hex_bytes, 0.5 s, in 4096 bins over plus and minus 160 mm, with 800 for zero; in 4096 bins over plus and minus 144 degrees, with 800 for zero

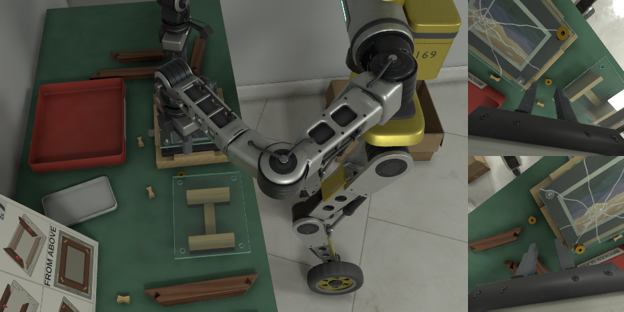R -140 878 977, 0 100 0, -18 0 -98, 34. L -118 875 704, -1 100 0, 61 0 -79, 34. Base. Camera 1834, 0 80 61, 100 0 0

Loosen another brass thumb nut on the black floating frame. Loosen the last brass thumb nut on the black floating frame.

725A34770800800B6DB12B9A7FC77E801800B49B14800800800
